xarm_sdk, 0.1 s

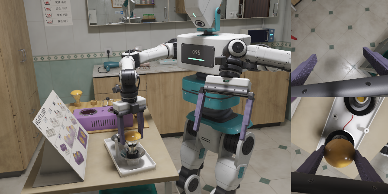R 541 9 122, 0 0 -100, -100 5 0, 78. L 491 403 269, 47 18 -86, 35 -94 0, 128. Base. Camera 1114 874 625, -57 -76 -30, -79 61 -4
right.set_servo_cartesian([540.8, 8.6, 121.6, -179.9, 0.0, -92.7])
right.set_gripper_position(517)
left.set_servo_cartesian([490.5, 402.7, 269.3, -180.0, -30.5, 20.5])
left.set_gripper_position(850)
base.move(0.0, 0.0, 0.0)

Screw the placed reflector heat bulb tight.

right.set_servo_cartesian([540.7, 8.5, 121.7, -179.9, 0.0, -94.1])
right.set_gripper_position(590)
left.set_servo_cartesian([490.5, 402.7, 269.4, -180.0, -30.5, 20.5])
